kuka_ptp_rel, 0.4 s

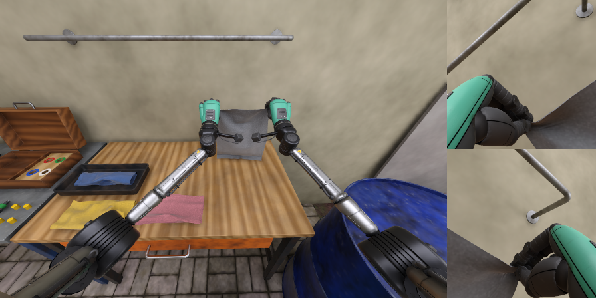R joints 41 27 -33 85 -60 -25 93, 724 -193 1140, 94 1 -33, 33 2 94, 0, tips 14 49 121, 23 52 126, 4 53 126, -13 47 121, -27 49 109. L joints 47 9 -43 77 -66 -39 89, 719 34 1140, 95 0 -33, -33 0 -95, 0, tips 15 -44 124, 22 -52 126, 4 -45 125, -13 -47 121, -28 -49 110. Torso joints 320. Base. Head 0 34. Camera 112 0 1390, 79 0 -61, 0 -100 0

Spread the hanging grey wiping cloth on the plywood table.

R: PTP_REL {A1 -3.86, A2 4.22, A3 -1.22, A4 7.10, A5 7.44, A6 -3.68, A7 -5.00}
L: PTP_REL {A1 -4.11, A2 2.39, A3 -0.64, A4 7.28, A5 5.59, A6 -2.83, A7 -5.94}
